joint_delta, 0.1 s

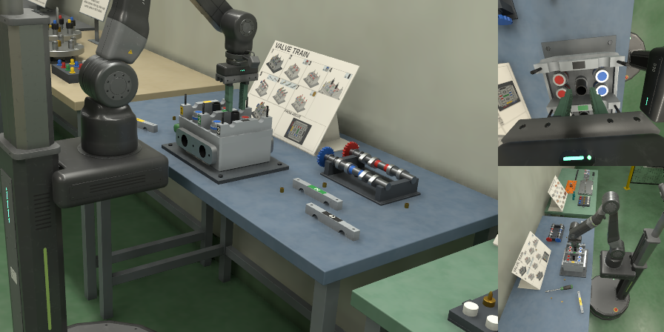R joints 1 23 110 0 47 90, 408 -73 174, 0 0 -100, -100 2 0, 33. Torso joints 545. Base. Camera -646 -1530 695, 57 74 -36, 81 -59 5

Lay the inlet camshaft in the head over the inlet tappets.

R527484454500563473497 B500500500
